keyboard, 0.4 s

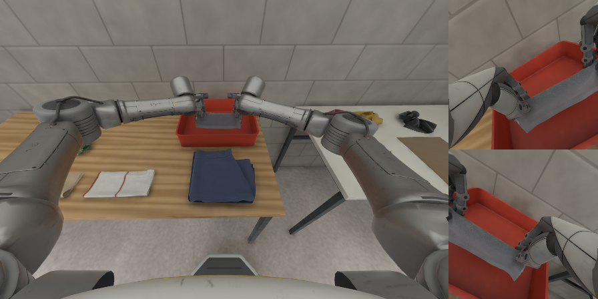R 65 479 676, -14 99 4, -3 -4 100, 3, tips 16 38 135, 26 56 136, 5 58 136, -11 49 130. L -117 478 675, 14 99 4, -2 5 -100, 5, tips 17 -39 135, 25 -59 136, 6 -60 135, -11 -55 130. Base. Head 0 49. Camera 644, 0 75 66, 100 0 0

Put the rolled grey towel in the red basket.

R> a1 f29 w20 x3 thumb 0 2 0 L> f29 w21 x5
